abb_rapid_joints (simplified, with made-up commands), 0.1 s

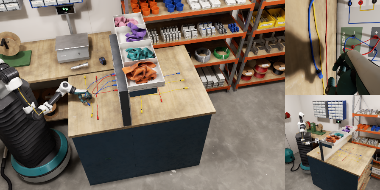R joints -11 27 104 -31 -73 20, 350 -511 40, -21 -70 -68, 94 -35 7, 8, tips 17 31 106, 18 64 108, 6 44 74, -10 40 66, -22 39 60. Torso joints 408. Base. Camera -598 -1727 1691, 55 39 -73, 55 -83 -3
MoveAbsJ [-10.8,27.0,104.1,-31.5,-72.9,20.3], v10, fine, tool0;
g_MoveTo 8.0;
Set_thumb [17.4,30.8,106.3];
Set_index [17.6,64.0,107.7];
Set_middle [6.5,43.7,73.8];
Set_ring [-10.0,39.9,66.1];
Set_little [-21.6,39.0,59.7];
Set_torso [407.9];
Set_base [0.0,0.0,0.0];

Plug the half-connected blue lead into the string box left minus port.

MoveAbsJ [-10.8,26.8,103.8,-31.7,-72.5,20.5], v20, fine, tool0;
g_MoveTo 8.4;
Set_thumb [17.4,30.7,106.3];
Set_index [17.3,63.9,107.6];
Set_middle [6.5,42.9,73.2];
Set_ring [-10.0,39.9,66.0];
Set_little [-21.3,38.9,59.8];
